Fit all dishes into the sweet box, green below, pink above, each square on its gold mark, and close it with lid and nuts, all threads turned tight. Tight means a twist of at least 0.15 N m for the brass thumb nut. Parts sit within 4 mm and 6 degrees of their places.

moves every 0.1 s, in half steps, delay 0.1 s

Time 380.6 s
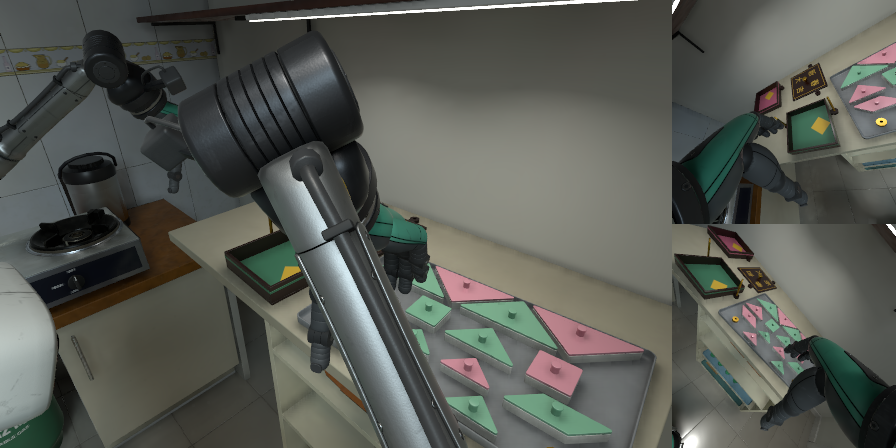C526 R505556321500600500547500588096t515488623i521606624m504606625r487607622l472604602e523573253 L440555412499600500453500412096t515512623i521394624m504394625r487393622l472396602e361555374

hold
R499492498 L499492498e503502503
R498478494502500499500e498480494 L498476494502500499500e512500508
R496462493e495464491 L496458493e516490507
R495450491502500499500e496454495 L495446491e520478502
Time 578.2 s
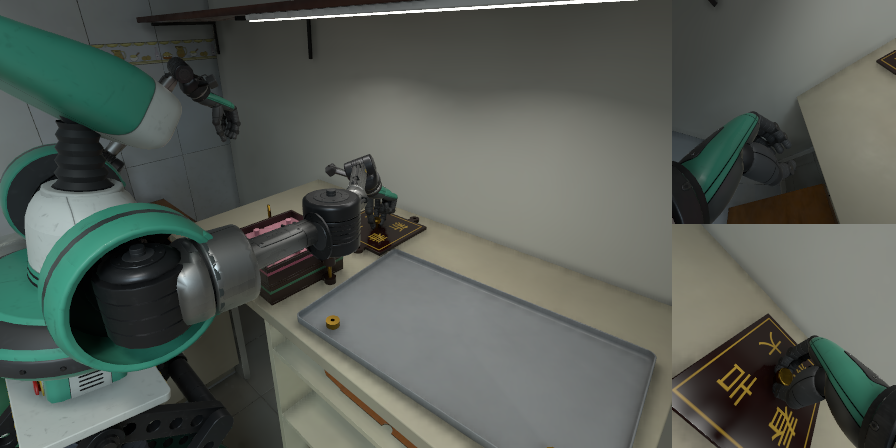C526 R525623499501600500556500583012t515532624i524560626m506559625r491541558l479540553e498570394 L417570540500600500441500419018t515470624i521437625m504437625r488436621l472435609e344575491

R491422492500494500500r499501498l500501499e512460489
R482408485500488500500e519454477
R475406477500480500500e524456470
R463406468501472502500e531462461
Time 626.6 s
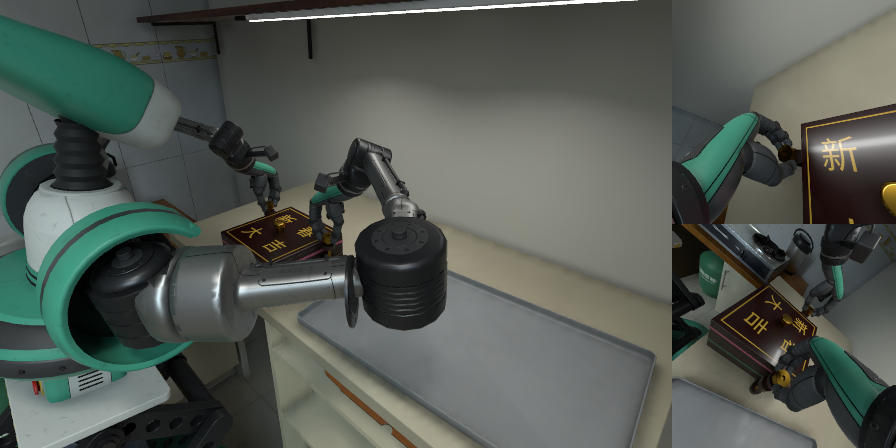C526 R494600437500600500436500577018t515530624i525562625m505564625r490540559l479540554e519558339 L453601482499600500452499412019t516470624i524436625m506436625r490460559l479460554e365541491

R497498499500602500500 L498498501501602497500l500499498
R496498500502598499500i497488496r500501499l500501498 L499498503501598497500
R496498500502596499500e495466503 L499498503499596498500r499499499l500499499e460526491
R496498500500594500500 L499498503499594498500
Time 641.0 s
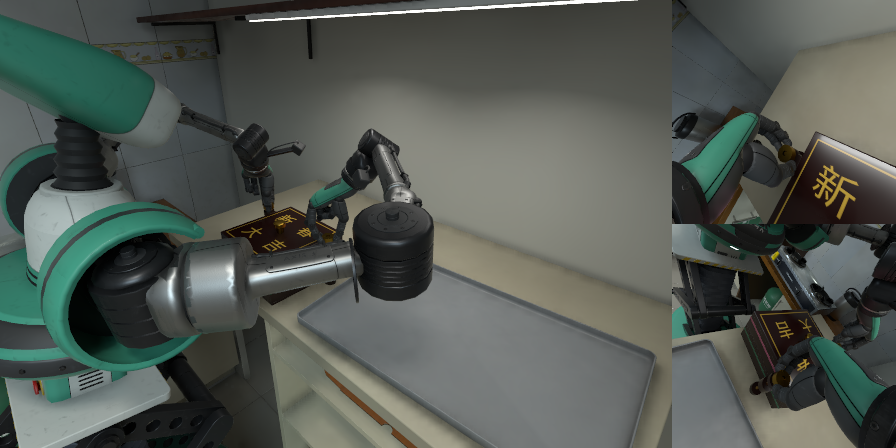C526 R494600437500600500403500524018t515530624i524561625m506565625r490540563l479539556e518560353 L453601482500600500513500401019t515471624i524436625m506436625r490460563l479461558e381538489

R497498499500600500500t503522493i498490497m499488496r500500497l500500498 L498498501500600500500t501482494m500508497l501500497e399522510
R497498499500608500500t503524491i498488496m499487495r500501497l500500498 L498498501500608500500t501479493i498510497m500509497r500500497
R497498499500608500500t504526490m499486494l500500498e494472430 L498498501502606499500t502476492i498512496m500510496l500500498
R497498499500602500500r500501497l500501498 L499498503501602497500t502474491i498513496m500511496r500499497l500500498
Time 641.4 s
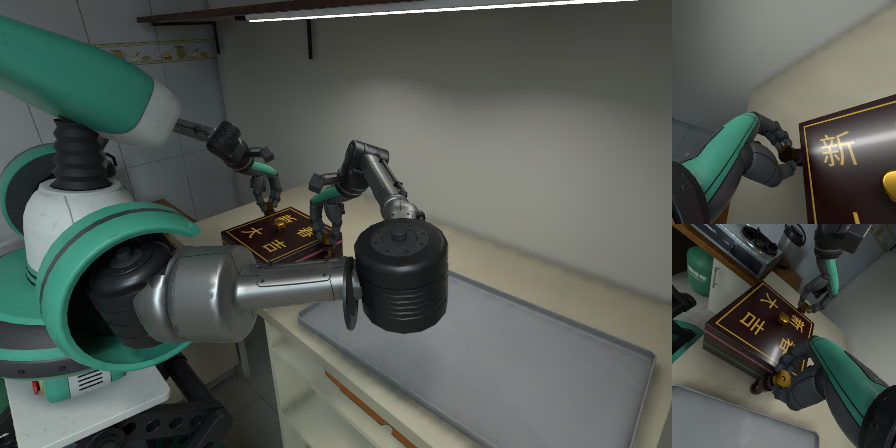C526 R494600437500600499442501581018t514530624i524562625m506565625r490541559l479540553e519558338 L453601483499600500446499416019t515471624i524436625m506437625r490460560l480461554e363542491

R497498499502596499500l500501498 L499498503499598498500l500499498e423542491
R497498499502594499500 L499496503499594498500r500499498
R497498499500596500500t504525491r500501499l500501499 L501496502501594497500m499511495l500499499
R497498499500596500500 L501498502501594497500t501475491r499499499l500499499
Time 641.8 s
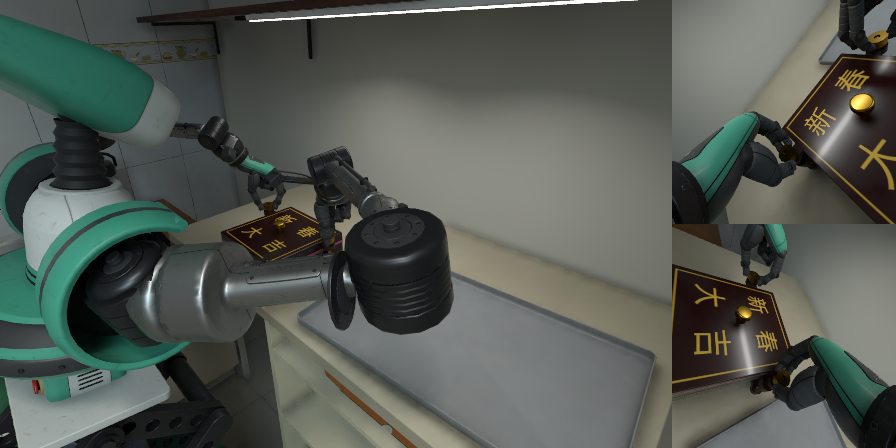C526 R494600437500600500507500600018t515531624i524562625m505565625r490541557l478541551e517552331 L453602483499600500404499471019t516470624i524436625m506437625r490459557l479460552e347551490

R497498499499596498500e494462554 L501498502499594498500
R497498499499598498500 L501496502499596498500
R497498499499602498500e485458590 L501496502499602498500r500499499l500499499
R499498498499606498500t503524491i497486495r500501499 L501498502500606500500
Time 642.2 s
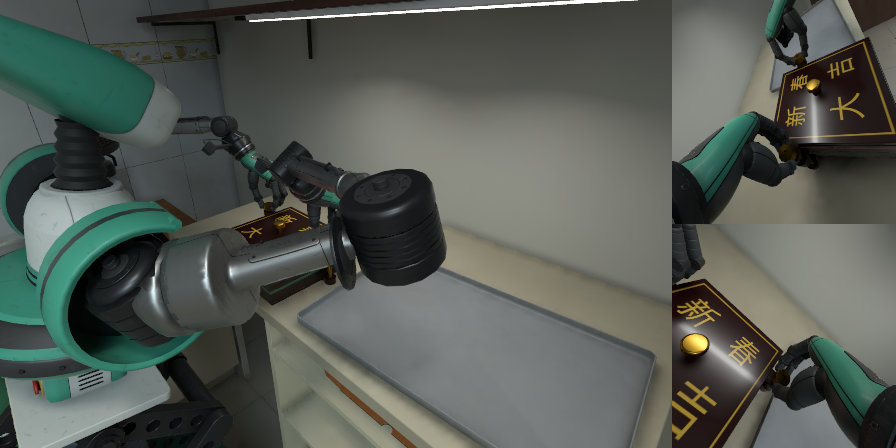C526 R494600437499600500570500572018t516531624i524563625m505565625r490542556l478542551e516545340 L453602483500600501408499539019t516470624i524436625m506437625r490458557l479459551e348554491

R499498498497610499500e472468604 L503498501498608501500
R499498498497600499500 L502498499498600501500
R499498498497580499500e472484572 L502498499497580499500
R498498497499552498500t501514496i498492498m500492498 L499496498500552500500t499486496i499508498m500506498
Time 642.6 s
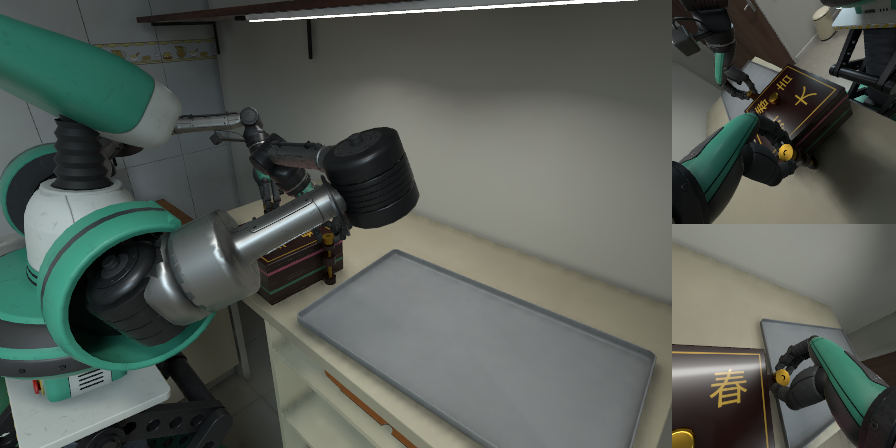C526 R494600438499600501600501507018t517531624i524563625m505565625r490543556l478542551e512539360 L454602483500600500457500590018t516470624i524435625m506437625r490457556l478458551e363556494

Rt500501500i500499500m500499500e486486520 L499496498t500499500i500501500m500501500
Rt500499500i500501500m500501500 Lt500501500i500499500m500499500
R496498498498496501500t499499500i500501500m500502500 L499498498498496501500t500501500i500499500
R499500498498486501500t499499499i500502499m500502499 L499498498498486501500t500502499i500498499m500498499
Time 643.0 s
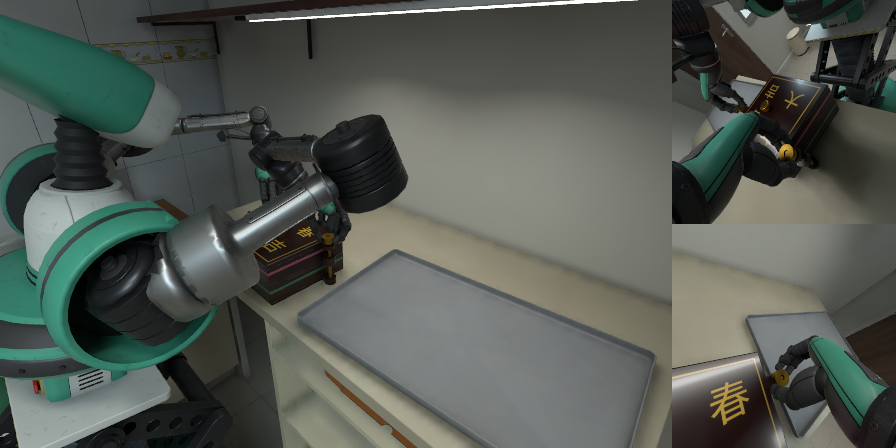C526 R494600437500600501600500491022t517529625i525565626m505566626r490543556l478542551e509537366 L454601483500600500472500596022t516472625i524433626m506435625r490457556l478458551e369556495

R499500498500472500500t500498499i500502499m500502499 L500498500500472500500t500502500i500498500m500498500
R499498498500448500500t499495500i499505500m500504500r500499502l500499501 L499498498500448500500t500504500i500496500m500495500r500502502l500501501
R499498498500420500500m501503500r500498506l501498505 L497498499500420500500i500498500m500496500r500502506l501502505e432496491
R499498498501400502500i499502500m501501500r500499504l500499504 L497498499500400500500r500500505l500501504
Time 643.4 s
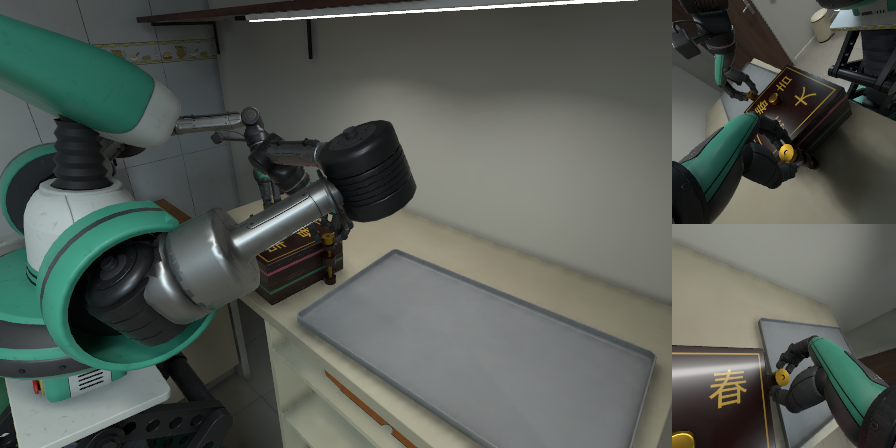C526 R494600437500600499598500519029t516526624i524569625m505570625r490542557l478541551e511537361 L454601483500600500446500584029t516475624i524430626m506431625r490459557l478459551e364556495

R498498497503392501500r500498504l501498504 L499496498499394498500t499501500m501500500r500500503l501502504
R498500497503394501500r500499505l501498503e519536401 L499500498499396498500m501500500r500500502l500501504
R499500498503400501500t499500500l501499503 L499500498499400498500r500500502l501501504
R500498500501404502500 L499498498500404500500r500500502e474486487
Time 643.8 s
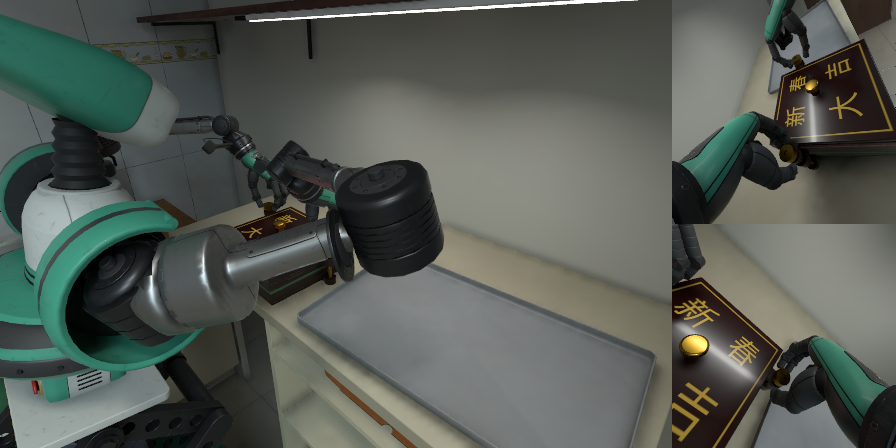C526 R493600437500600499558501581031t516524624i524570625m506570625r490540564l479538557e516543342 L453602483499600500403499525031t515476624i524430625m506430625r490459562l478461557e348556492

R502498499501406502500r500500502l500500501 L499498498502406499500r500500502
R502498499503406501500l500500501 L501498497502406499500r500500502
R503500498504406502500 L501500497500406500500e536472507
R503498501502406503500l500501501 L501500502500406500500r500501501
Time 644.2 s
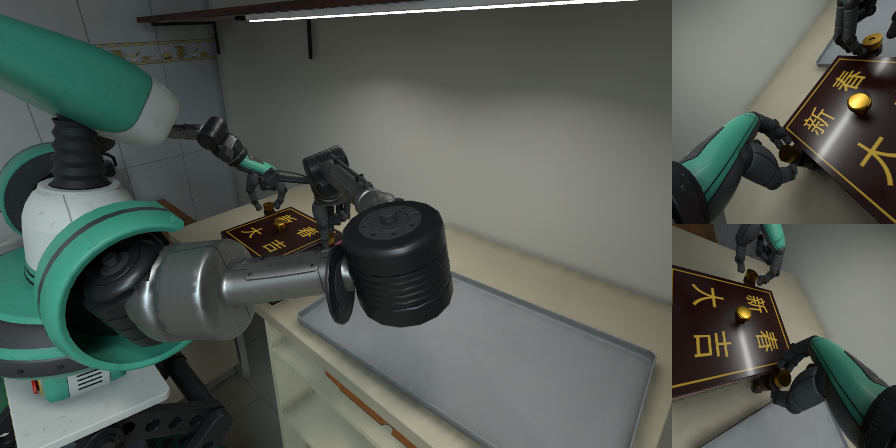C526 R493600437501600499494501600031t515524624i523570625m506570625r490540566l479538559e517550331 L453601483500600499409500458031t515476624i524430625m507430625r490459565l479461559e346553491

R504500502501402502500e510542533 L501500502501402502500r500501501e577454509
R503498501501396502500 L502500499501396502500
R502500499501394502500 L502500499501392502500e611454501
R503500501501392502500 L501500497499390503500
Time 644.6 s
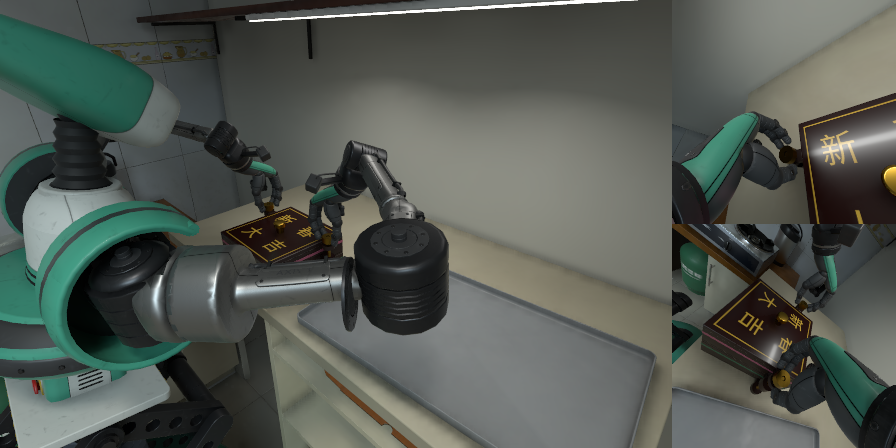C526 R494600436501600500430500571031t515524624i523570625m506570625r490540566l479539560e519558337 L453601483501600499460500409031t515476624i524430625m507430625r490460566l479461559e360545492

R501500502499402503500t500505500i500496500m500496500e494510586 L500498500500402504500t500495500i500505500m500504500
R499498503498424501500 L499498498500424504500e580482486
R498498501500452500500i500496500m500496500 L499500498499452503500t500495500i500505500m500505500e548480486
R499500498500478500500t500504500i500496500m500496500 L498498497501478502500t500501500i500505500m500505500
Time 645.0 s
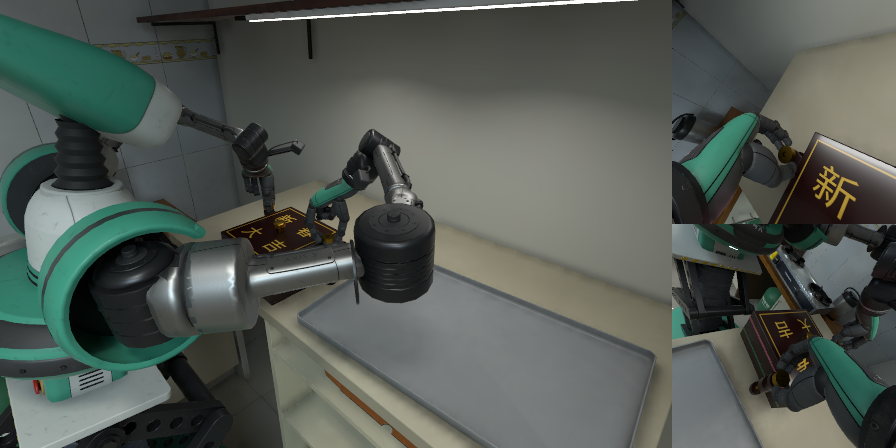C526 R494600437499600501401499513024t515528624i524566625m506567625r490540566l479539560e518560355 L454601483501600500524500403023t515473625i524435626m507434625r490460566l479461559e382538489

R499500498t500499500i500496500m500501500 Lt500501500i500506500m500505500
Ri500496500 Lt501495499i499503499m500502499
Ri500498500 Lt502484496i498507497m499506497r500500498l500499498
R500500500499512498500t501511498i499496499m500495499r500501499l500500499 L499500498500512500500t503475492i497512496m499510495r500500497l500500497
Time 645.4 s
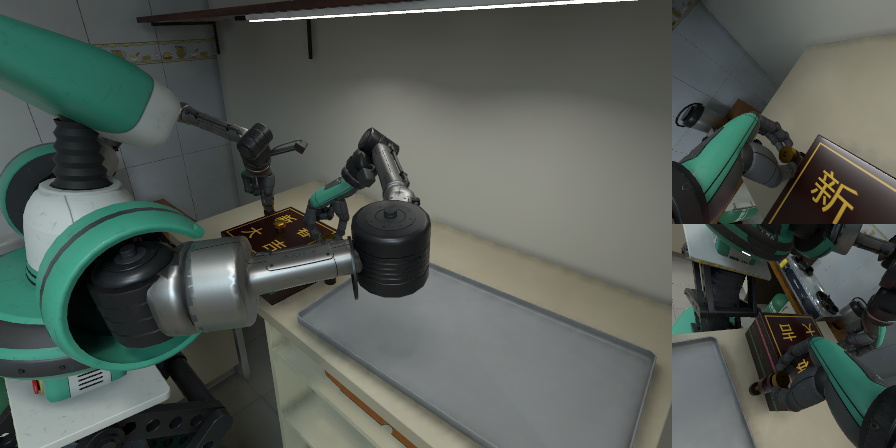C526 R494600437499600500401499511024t515527625i524563625m506567625r490540566l479539560e518560355 L453601483500600500527500404021t515472624i524436626m507436625r490460566l479461559e383538489

R499500498499532498500t501518496i499494498m500491498r500500497l500500497 L499500498500532500500t503474490i498514495m499512494r500500497l501500497
R499498498500560500500t501513497i499495498m500494498l501500497 L498498501500560500500i498515495m500512495r500500497l501499497
R499498498500586500500t502514496i499493498m500493498r500500497e508490422 L498498501500586500500r500500497l501499498e418514510
R497500499500602500500t502517495i499492498m500492497r500500497l501501498 L498498501500602500500t503475491r500500497l500500498
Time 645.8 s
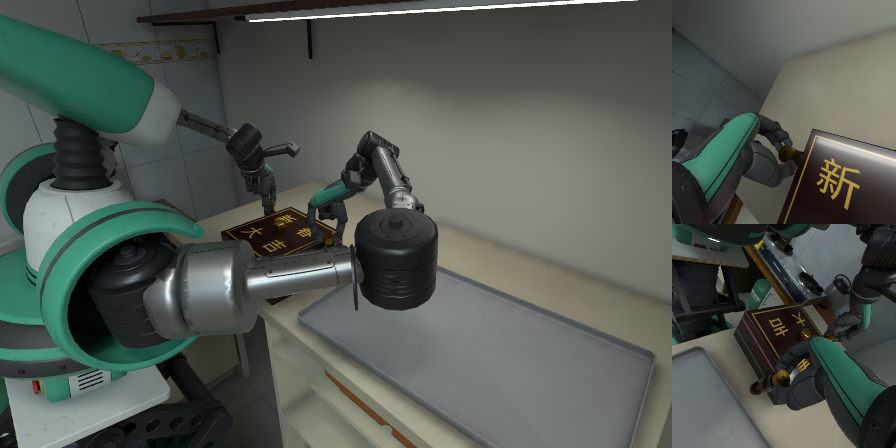C526 R494600437500600500408500540020t514530624i524563625m506566625r491540563l479539557e519560350 L453601482500600500496500400018t515470624i524436625m506437624r490460562l479460555e377539490

R497498499500608500500t503519494i498491497m500490496l500500498 L498498501500608500500r500500497l500500498
R497498499500606500500t503522492i498490496m499489495r500500497l500500498e493474432 L498498501500606500500e399542496
R497498499502600499500t504524491i498488496m499487495l500500498 L498498501501600497500
R497498499502596499500t504525491i498488496r500500497l500501498 L498498501501596497500t502474491r500499498l500499498
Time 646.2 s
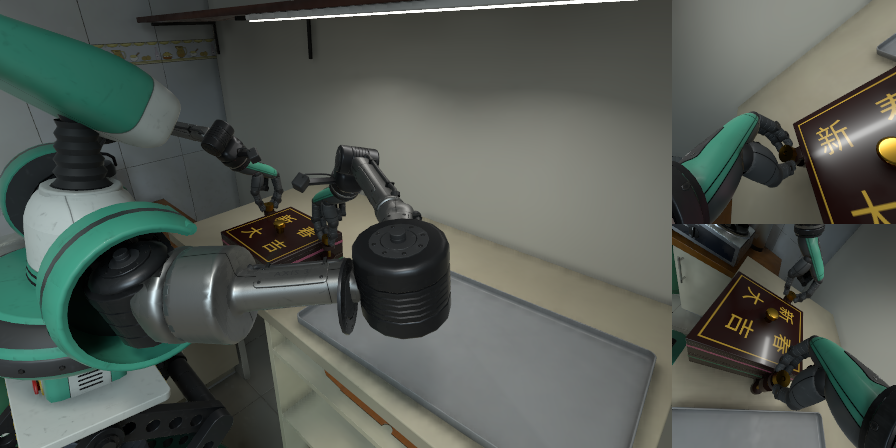C526 R494600437500600499461501592019t515530624i524562625m506566625r491540560l479540554e518556334 L453602483499600500428499430018t515470624i524436625m507437625r490460559l479460553e356546491

R497498499500594500500l500501498 L499498503499594498500
R497498499500594500500t503524491r499501498l500501498e493464516 L501498502499592498500
R497498499500594500500 L501496502499592498500r499499499l500499499
R497498499499596498500 L499496503500594500500
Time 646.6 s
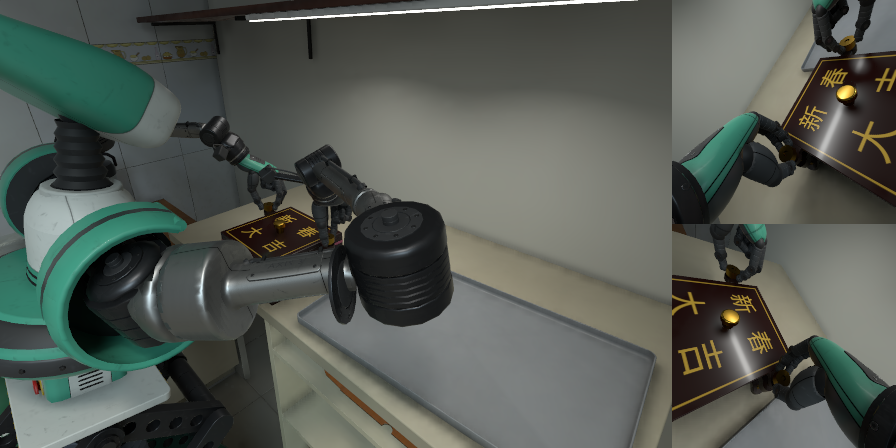C526 R494600437499600500527500596018t515531624i524563625m506566625r490540557l479541552e517550332 L453602483499600500400499491018t515470624i524436625m507437625r490459557l479459551e345553490

R499498498499600498500i498487495m500486494r500501499l500501499 L501498502500598500500
R499498498499604498500e484460592 L501498502499602498500r500498499
R499498498497608499500 L501498502497606499500
R499498498496610498500r500502499e470468608 L500498500498608501500
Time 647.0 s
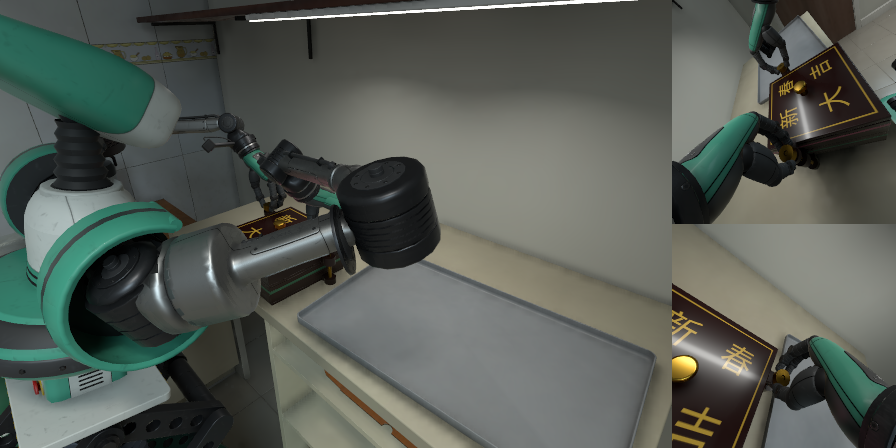C526 R494600437499600501584500554018t515531624i524563625m506566625r490541556l478542551e516543346 L453602483500600501419500559018t515469624i525436626m507437625r490458556l478458551e351555492

R499498498496596498500 L502498499498596501500
R498498497496574498500t502522492m500487495e467472567 L500498500498574501500t501477491m499511495
R498498497497546499500t500511497i499494498m500494498r500499500 L499496498498546501500t500489497i499507498m499505498
Rt499500500i500500501m499500500e486482515 Lt500501500i500501500m501500500
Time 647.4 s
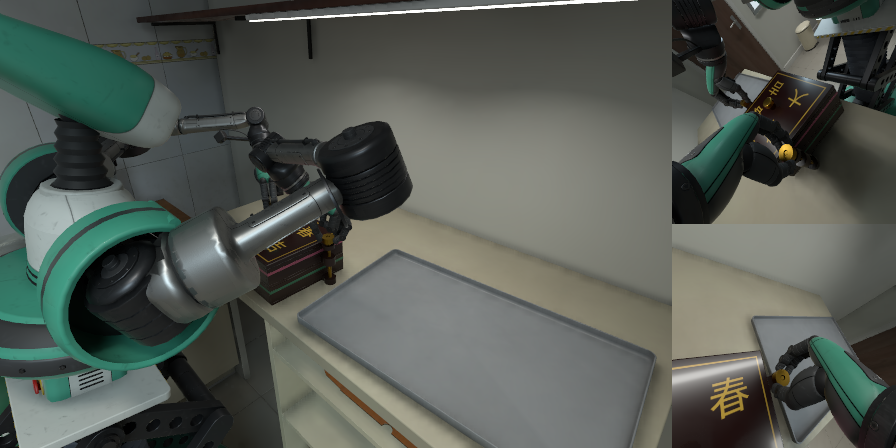C526 R494600438500600500600500495018t516531624i524563625m506566625r490543556l478542551e510538364 L454602483501600500468500595018t515469624i525435626m507437625r490457556l478458551e366556495

R498498497500500500500t499499500i500501500m500501500 L499498498501500502500i500499500m500499500
R498498497500494500500t500499500i500501500m500501500 L500498500501494502500t500501500i500499500m500499500
R498498497500484500500t500498499i500502499m500502499 L500498500500484500500t500501500i500498500m500498500
R499498498500468500500t500497500i499503500m500503500 L499498498498470501500t500503500i500497500m500497500
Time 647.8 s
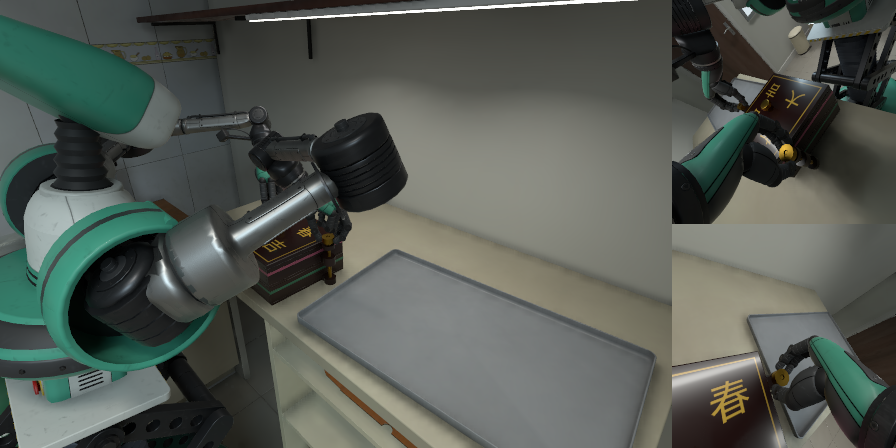C526 R494600437500600501600500493023t516529624i525566626m506568625r490542556l478542551e509536365 L454601483500600500469500595023t515471624i525433626m507434625r490457556l478458551e368556495

R499498498500442500500t500497500i499503500m500503500 L497498499500444500500t500505500i499496500m500496500r500501502l500501501e449498495
R499498498500416500500m500501500 L497498499500416500500i499498500r500502506l500502505
R498500497500398500500t499497500m500499500r500499502l500498504e528520405 L497498499500398500500t500502500r500502504l500501504e417494483
R498500497500392500500m500499500r500499506l500499503 L499498498499392498500r500503504l501501506
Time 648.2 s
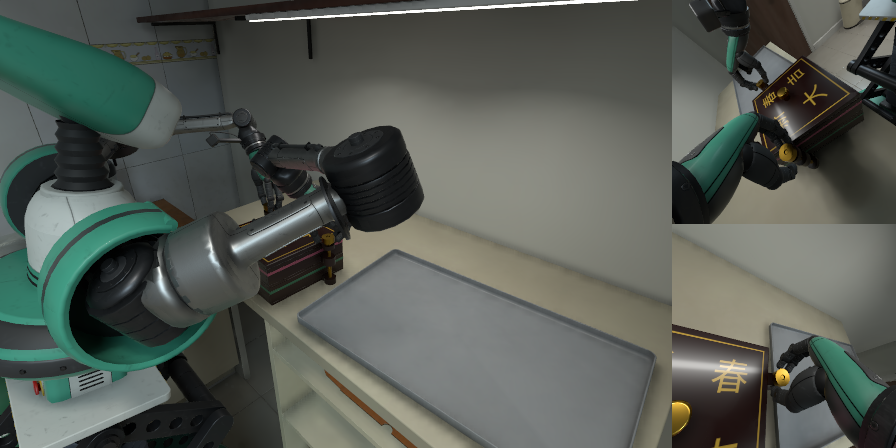C526 R493600437499600500592501540029t516526624i524569625m506570625r490542556l478542551e512538356 L453602483499600500429499571031t515476624i524430626m507430625r490459559l478460554e359556494

R498498497503394501500r500499505l501498506 L499498498499394498500r500502504
R501500497503398501500e513542414 L498500497499398498500l501501504
R502500499503400501500r500500502l501499504 L499498498499402498500l500500502
R502500499501402502500r500500502 L499500498500404500500r500499501e500478496
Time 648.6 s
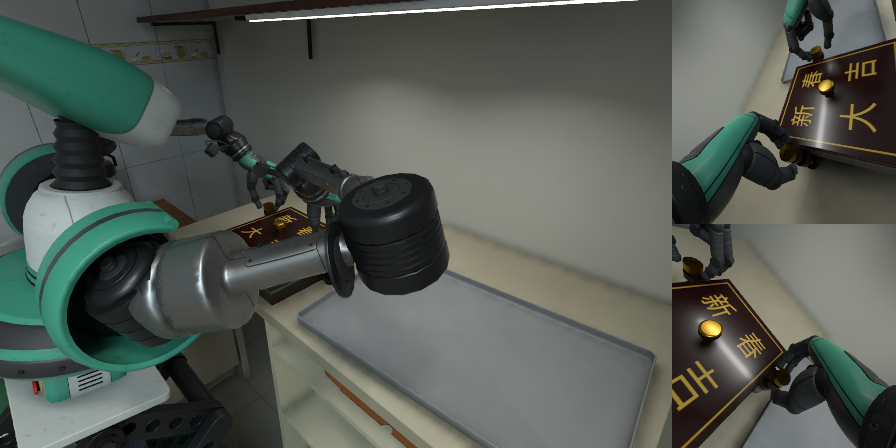C526 R493600437500600499540501592031t515524624i524569625m506570625r490540561l479539557e516545337 L453601483499600500400499503031t515476624i524430626m507430625r490461564l479461559e346555491

R502498499501404502500r500500502l500500501 L499500498500406500500r500499501
R502498499501406502500r500500502 L501498497502406499500r500499501
R504500500501406502500e511546515 L502500499501404502500r500499501
R504500500502402503500r500500502 L502500499501400502500r500500501
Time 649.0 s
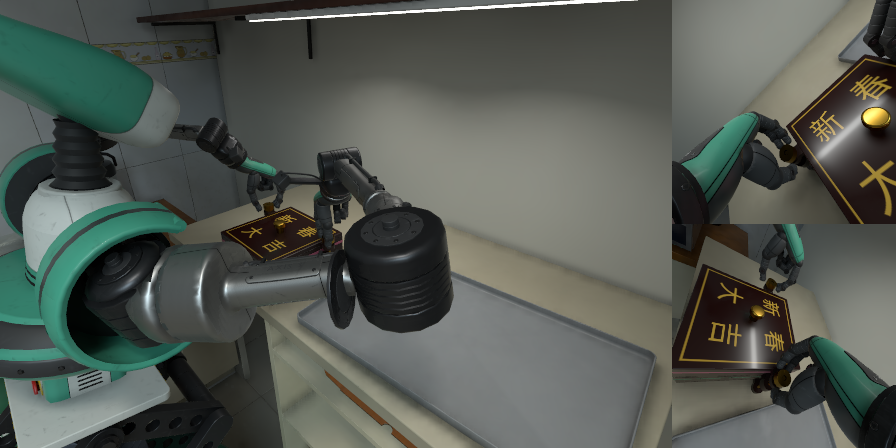C526 R493600436501600499472501596031t515524624i524569625m506570625r490540564l479539558e517551331 L453601483501600499421500439031t515476624i524430626m507430625r490460565l478461559e349551491

R504502500502396503500l500500501 L500502500501396502500e601452504
R501500502501392502500 L500502500501392502500
R500498500498392501500t500501500i500498500m500499500e498514589 L500500500500392504500t500498500i500504499m500502500
R500498500498408501500t500504500i500495500m500495500 L501498497500408504500t500495500i500507499m500505500
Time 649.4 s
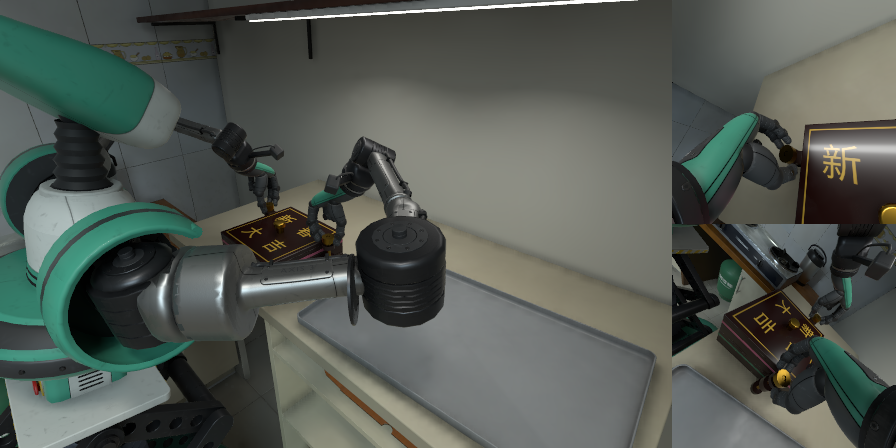C526 R494600436500600500414500551031t515524624i524569625m506570625r490540566l479539559e519559342 L453601483502600499484500401031t515476624i524430626m507430625r490460566l478461559e367543492

R498498501499432503500i500495500 L501500497500432504500m500505500e572470481
R498500501500460500500t500504500i500495500m500498500 L499498498501460502500t500496500i500505500m500505500
Rt500503500i500495500m500501500 Lt500501500i499499500m500505500
Rt500498500i500495500 Lm500506500
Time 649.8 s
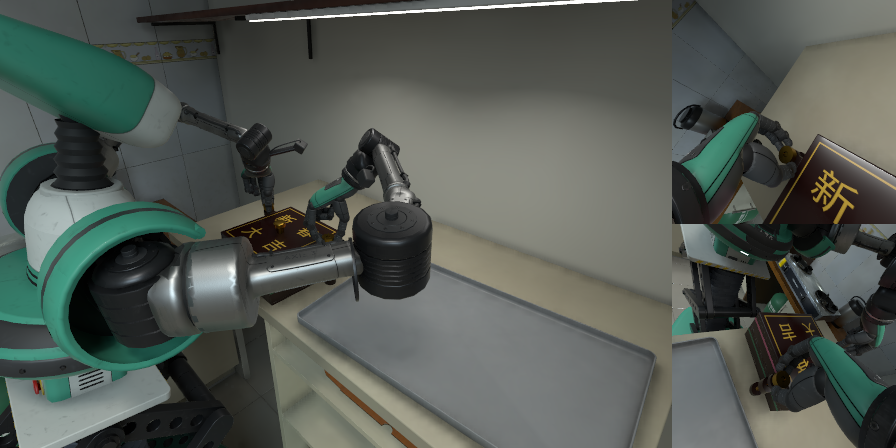C526 R494600436500600501401499511022t515528624i524563626m506567625r490540566l479539559e518561355 L453601483501600500526500404022t515473625i525436626m507436626r490460566l478461559e382538489

Rt500501500i500498500m500498500 L499500498t501492498i499505499m499504498
Rt501511497i499495498m500494498r500500499l500500499 Lt502483495i499510498m499507496r500500497l500500497
Rt501514496i499494497m500493497r500500497l501500497 Lt501483495m499507496l501500497
Rt501513497m500494498 Lt502481494i499510497m500508496r500500497
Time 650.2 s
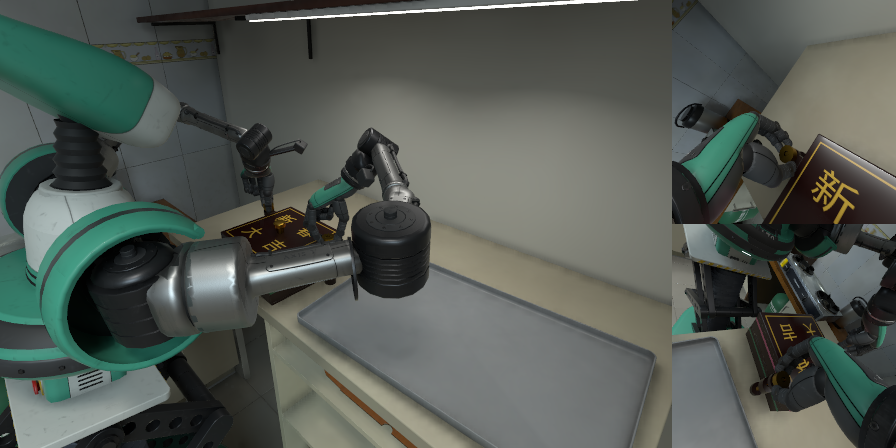C526 R494600436500600500401500511020t515529624i524561625m506566625r490540565l478539559e518560355 L453601483500600500526500403019t515471624i524436626m506438625r490460564l478461558e382538489

Rt501514496i498493497m500493497r500500497l501501497 L501500497t502482495r500500497l501499498
Rt501517495i498492497m500492497r500500497 Ll501499498
Rl500500498 Lt502480494i498512496m499509496r500500497l500500498
Rt501518494i499491497m499491497r500500497l500500498 Lt503478492i497514495m499511495r500500497l500500498
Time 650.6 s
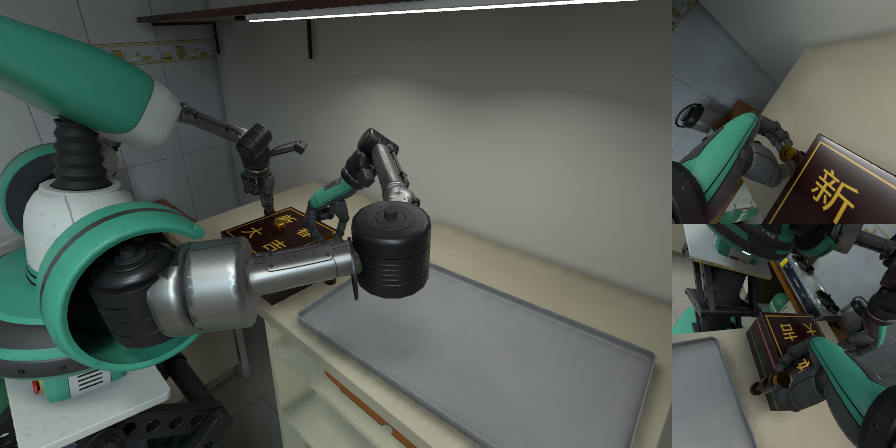C526 R494600436500600500401500511019t515529624i524560625m506565625r491540561l479540555e518560355 L453601482500600500526500403019t515470624i524436626m506438625r490460561l479460555e382538489

Rt502519494l500500498 Lt503475491i497515495m499512495l500500498
R500498500500508500500i498490497r499501497l500501498 L501498497500508500500r500499498l500499498
R499498498500528500500t502520494m500490496l500501498 L499498498500528500500l500499498
R499498498500556500500e508492449 L500498500500556500500r500499498e451502507
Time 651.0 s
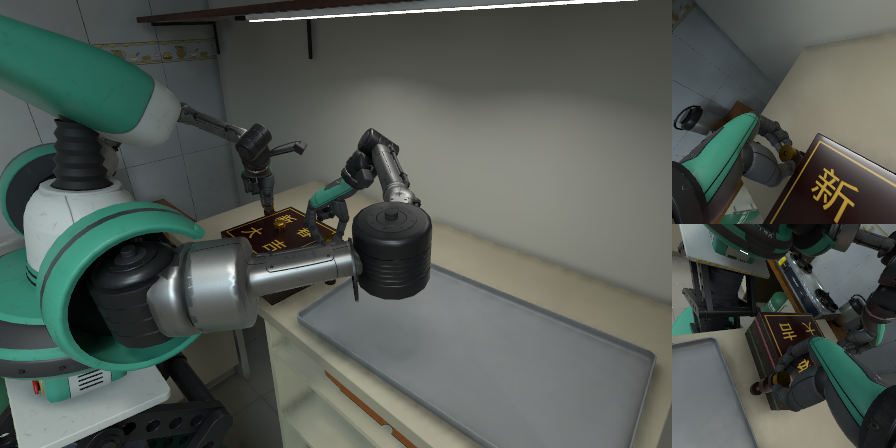C526 R494600436500600500401500515018t516530624i524560625m506565625r490541558l479541553e518560355 L453601482500600500522500402018t514470624i524436625m505438625r490460558l479459552e382538489

R499498498500586500500t501521493r500501499l500501499 L500498500500586500500
R497498499500606500500t501523492i498488496m500488496r500501499l500501499e503482413 L500498500500606500500e395526510
R498498501500612500500t502524491m500487495r500501499 L500498500500612500500r499498499l500499499
R500498500500610500500t502524491r500501499 L500498500500610500500e395544498
